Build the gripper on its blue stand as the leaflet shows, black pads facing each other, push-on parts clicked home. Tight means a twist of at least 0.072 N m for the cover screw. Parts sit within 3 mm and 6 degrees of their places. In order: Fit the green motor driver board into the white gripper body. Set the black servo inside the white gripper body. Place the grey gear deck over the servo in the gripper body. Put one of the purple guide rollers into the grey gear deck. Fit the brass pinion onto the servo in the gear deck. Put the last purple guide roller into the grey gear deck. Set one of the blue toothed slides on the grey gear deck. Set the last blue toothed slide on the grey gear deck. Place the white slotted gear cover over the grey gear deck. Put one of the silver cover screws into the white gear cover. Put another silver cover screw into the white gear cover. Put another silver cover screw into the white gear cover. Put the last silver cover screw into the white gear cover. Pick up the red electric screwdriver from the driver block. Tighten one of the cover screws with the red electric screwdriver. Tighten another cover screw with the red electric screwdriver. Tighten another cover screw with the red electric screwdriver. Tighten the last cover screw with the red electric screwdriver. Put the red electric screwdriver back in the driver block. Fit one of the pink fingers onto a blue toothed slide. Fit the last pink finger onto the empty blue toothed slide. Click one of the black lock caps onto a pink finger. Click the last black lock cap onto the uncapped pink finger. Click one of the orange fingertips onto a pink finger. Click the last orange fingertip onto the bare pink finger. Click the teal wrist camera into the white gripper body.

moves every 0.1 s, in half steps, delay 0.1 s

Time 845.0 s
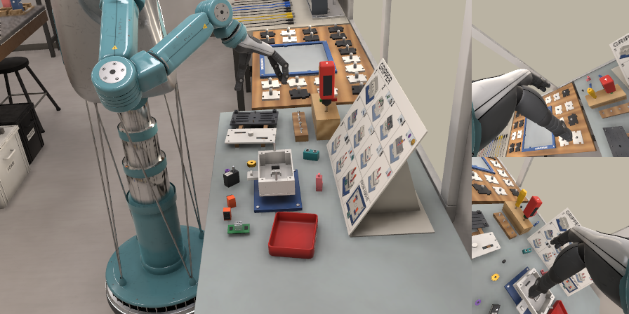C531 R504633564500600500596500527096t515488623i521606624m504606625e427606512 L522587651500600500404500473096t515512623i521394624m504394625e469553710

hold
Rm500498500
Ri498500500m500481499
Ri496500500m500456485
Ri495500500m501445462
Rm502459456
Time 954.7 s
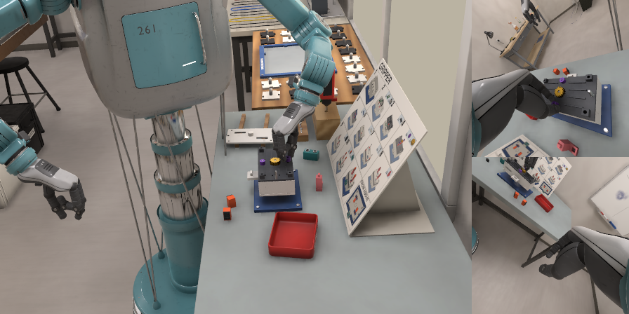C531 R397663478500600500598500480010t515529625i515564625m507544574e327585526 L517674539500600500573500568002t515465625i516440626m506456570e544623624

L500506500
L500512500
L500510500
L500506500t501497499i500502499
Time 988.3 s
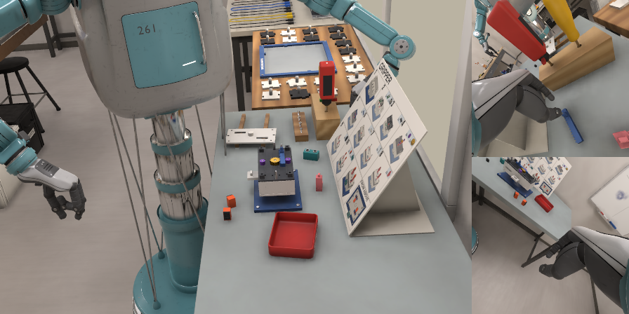C531 R397663478500600500598500480010t515529625i515564625m507544574e327585526 L580685609500600501596500528011t515471624i515435625m506456574e555603646

L500496500505472496500
L499494498505468496500
L499496498508466498500
L500496500506464498500
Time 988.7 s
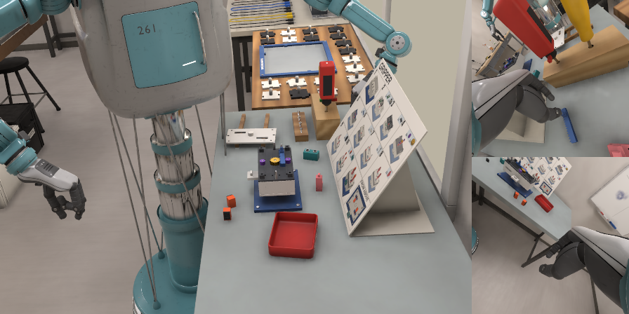C531 R397663478500600500598500480010t515529625i515564625m507544574e327585526 L580684609502600505588496547011t515471624i515435625m506456574e554600651

L502494499506464498500
L502494499506464500500
L502496501506464500500
L502496501506464500500
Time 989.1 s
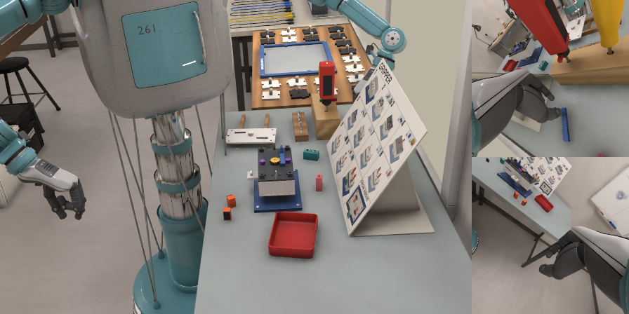C531 R397663478500600500598500480010t515529625i515564625m507544574e327585526 L581683609501599511572492569011t515471624i515435625m506456574e553598656

L502494501505464503500e497484518
L502494501505464503500
L503496503503464503500
L504496505504464505500
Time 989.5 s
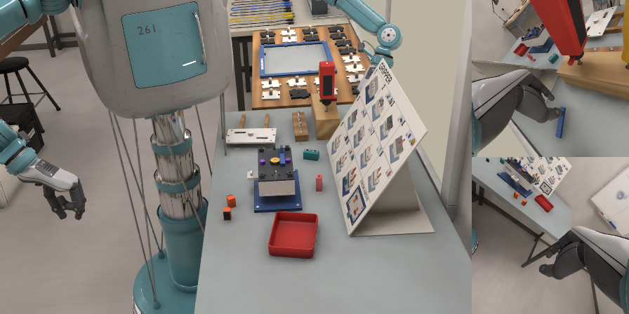C531 R397663478500600500598500480010t515529625i515564625m507544574e327585526 L581682610496599515551489585011t515471624i515435625m506456574e552595660

L504498507502464506500
L506500506502464506500
L506502506500464506500
L508504506497464505500
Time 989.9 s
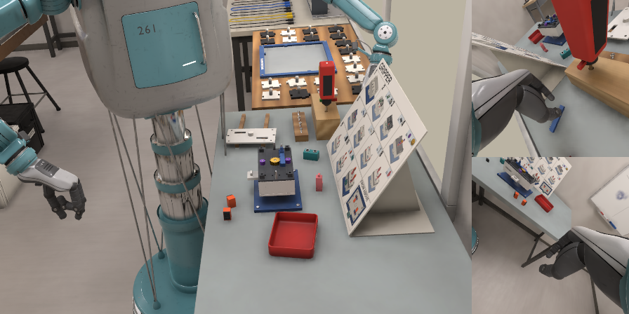C531 R397663478500600500598500480010t515529625i515564625m507544574e327585526 L582682611488598514527489596011t515471624i515435625m506456574e550595663

L507506504497464505500e491504511
L506508500495464506500
L505508496494466506500
L505508494492468507500
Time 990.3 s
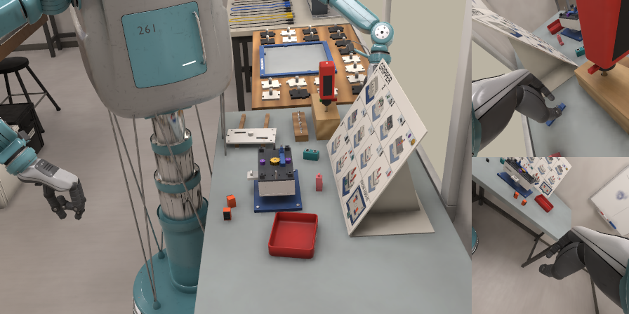C531 R397663478500600500598500480010t515529625i515564625m507544574e327585526 L583683611482598508504492600011t515471624i515435625m506456574e548595665

L504506493491470505500
L500504494492474502500
L499506496492480502500
L501514498494488502500
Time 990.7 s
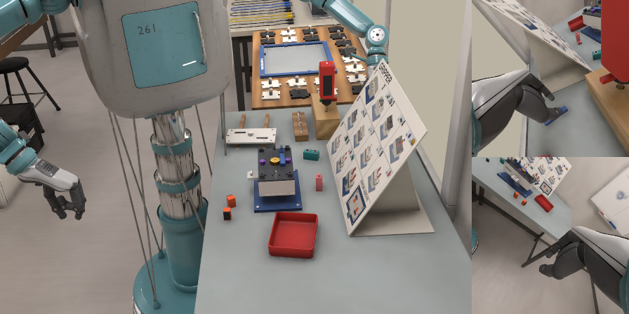C531 R397663478500600500598500480010t515529625i515564625m507544574e327585526 L583684610477597497480498598011t515471624i515435625m506456574e543599668

L502522499
L500518500
hold
hold
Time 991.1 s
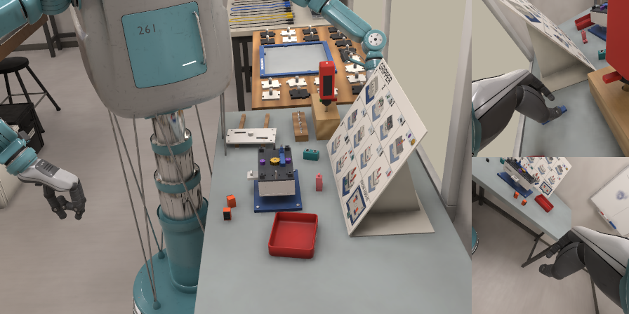C531 R397663478500600500598500480010t515529625i515564625m507544574e327585526 L583688609476597494477500597011t515471624i515435625m506456574e542602667

hold
L502508501
L502520501
L502526501
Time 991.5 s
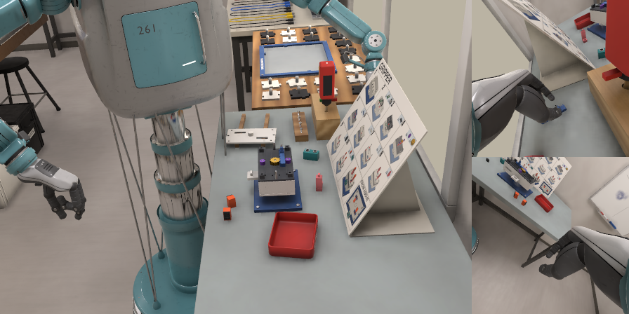C531 R397663478500600500598500480010t515529625i515564625m507544574e327585526 L584689609476597494477500597011t515471624i515435625m506456574e542603667

L500526500e502512487
L500520500e503510489
L500512500
L500506500
